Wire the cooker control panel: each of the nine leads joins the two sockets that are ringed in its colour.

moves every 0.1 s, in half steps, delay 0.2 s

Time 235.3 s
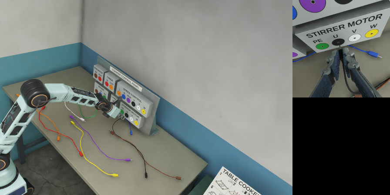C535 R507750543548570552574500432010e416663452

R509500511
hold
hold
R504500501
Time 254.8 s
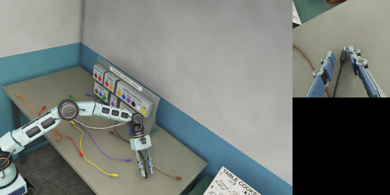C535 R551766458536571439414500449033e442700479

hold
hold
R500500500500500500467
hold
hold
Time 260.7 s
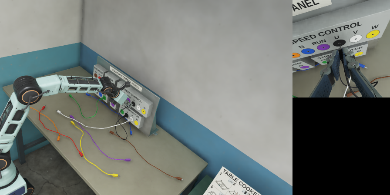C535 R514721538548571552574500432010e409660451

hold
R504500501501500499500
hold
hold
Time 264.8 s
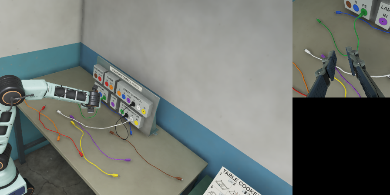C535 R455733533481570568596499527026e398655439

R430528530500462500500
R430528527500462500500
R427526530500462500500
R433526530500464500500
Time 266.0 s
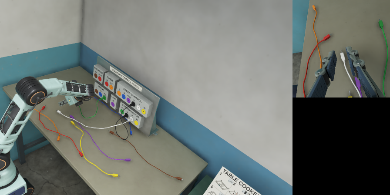C535 R417747548443571542559500581026e412661453

hold
hold
R500500500
hold
hold
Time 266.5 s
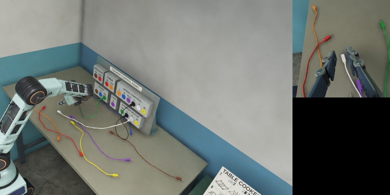C535 R415748549443571542559500581026e412661453

R496510502
R492524503500498500500
R487544507500494500500
R486558509500492500500
R486558506500494500500
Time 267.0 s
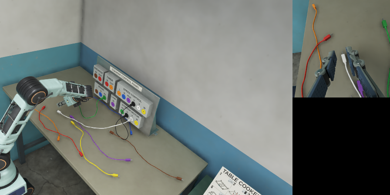C535 R414751549442571541558500582026e412662453

R489550503500496500500
R496536502
R499526501
R501516501
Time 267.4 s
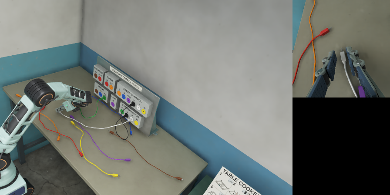C535 R411763550440570538554500584026e418666458

R500510500
hold
R500502500
R500502500
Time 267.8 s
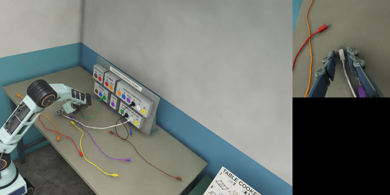C535 R411766551440571539554500584026e420667459

hold
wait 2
R500500500500500500474
hold
hold
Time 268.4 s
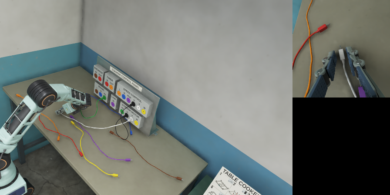C535 R411767551441571539554500584026e420668459

hold
hold
hold
hold
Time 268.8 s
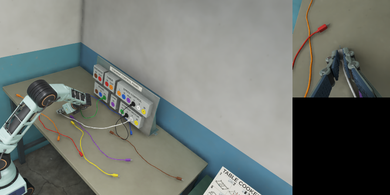C535 R411767551441571539554500584011e420668459

hold
R500492500
R500480500
R507458496500502500500
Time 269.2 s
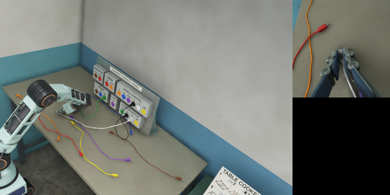C535 R411767551441571539554500584010e420668459

R520434488500506500500
R533426479500516500500
R546438469500528500500
R554452463499536501500
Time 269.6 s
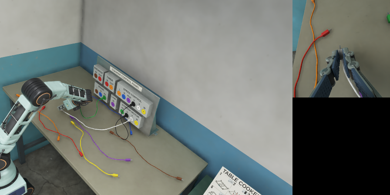C535 R414756549442571541557499582010e416664456

R560464460499538501500
R563472457500538500500
R564474456500538500500
R564474459499538499500
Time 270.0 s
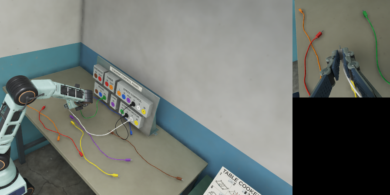C535 R426746541455571555577500563010e406658446

R565476460496538499500
R563476460496538499500
R563474460494538497500
R563474460493538499500
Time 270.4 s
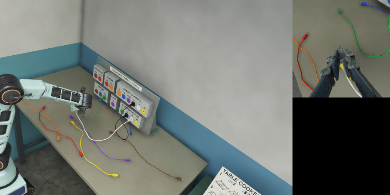C535 R440741532473572564592500539010e396654440

R563476460493538499500
R564476459496538499500
R564474459496538499500
R563476460499538499500
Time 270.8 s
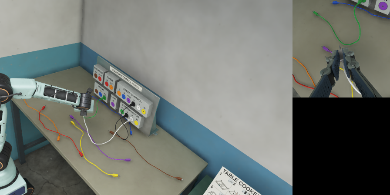C535 R454735523493575566599500511010e389653437

R565476460501540499500
R564476459503540500500
R563476460500538500500
R567476464497538500500
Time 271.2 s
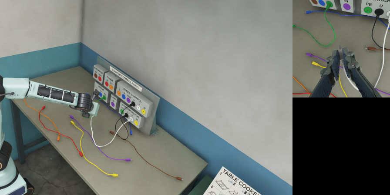C535 R468729514512575565598500481010e383652435

R570476473493538502500
R572480483492536503500
R573482495492536503500
R579486509493536504500
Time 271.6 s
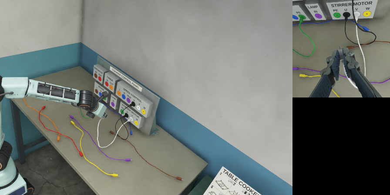C535 R483724507529577557589500454010e383652435

R586488526497532503500
R587492544503522497500
R586498563511510488500
R575502569517502485500
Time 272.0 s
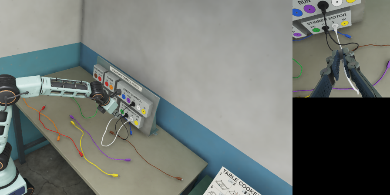C535 R501721511539580545576500435010e395654438

R561502564515500487500
R544502547510500490500
R529502533506500494500
R519502521e521510504
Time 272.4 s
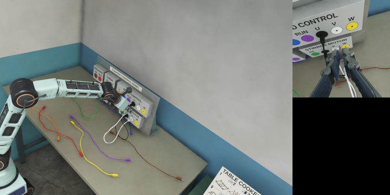C535 R516721525546572551574500433010e409658443

R512500511
R507500507
R503500506
hold
